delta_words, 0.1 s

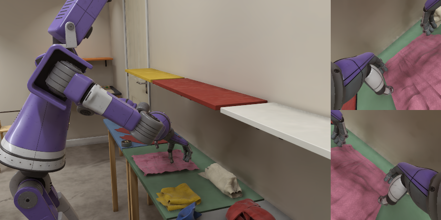R 50 552 1417, 0 100 1, 91 0 41, 51, tips 15 14 124, 21 79 126, 4 80 126, -13 80 122. L -20 552 1620, 0 100 0, -98 0 -19, 49, tips 14 -15 124, 21 -79 125, 4 -79 125, -13 -80 122. Base. Camera 605, 0 22 98, 100 2 0

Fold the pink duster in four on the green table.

R left 21 down 6 near 6 cw 1 tipleft 1 open 1t500500500i500500500m500500500r500500500 L left 20 down 6 near 9 ccw 3 tipleft 1 close 1t500500500i500500500m500500500r500500500 B500500500
